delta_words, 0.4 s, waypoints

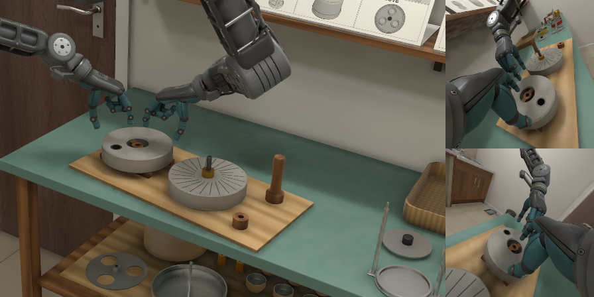R -88 811 1651, -25 97 -3, -93 -24 26, 46, tips 15 5 124, 15 88 125, 6 44 74, -10 40 66. L -209 812 1672, 18 98 -4, -98 18 -9, 45, tips 15 -5 125, 15 -88 126, 6 -44 74, -10 -40 66. Base. Camera 927, 4 46 89, 100 -8 0

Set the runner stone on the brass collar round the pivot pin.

R right 1 down 13 away 16 tipaway 5 ccw 15 tipright 4 close 1t500500500i500500500m500500500r500500500 L left 6 down 15 near 2 tipaway 3 cw 2 tipleft 1 close 1t500499499i500500500m500500499r500500500 B500500500
